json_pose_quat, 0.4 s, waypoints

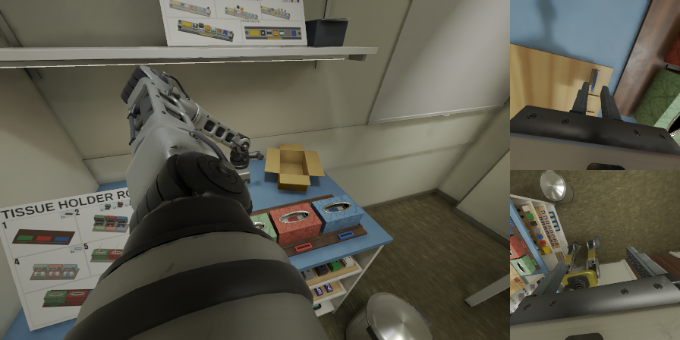R 338 -220 519, 0 0 -100, 0 -100 0, 110. L 186 614 81, 0 0 -100, -3 -100 0, 22. Base. Head 72 35. Camera 68 84 564, 26 77 -58, 95 -31 0
{"right": {"position": [0.338, -0.220, 0.519], "rotation": [0.000, -1.000, 0.000, 0.000], "gripper": 0.110}, "left": {"position": [0.186, 0.614, 0.081], "rotation": [0.002, -1.000, 0.015, 0.000], "gripper": 0.022}, "base": [0.000, 0.000, 0.000], "head": [1.251, 0.619]}

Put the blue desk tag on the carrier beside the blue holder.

{"right": {"position": [0.338, -0.220, 0.518]}, "left": {"position": [0.185, 0.615, 0.079], "rotation": [0.003, -1.000, 0.018, 0.000]}}
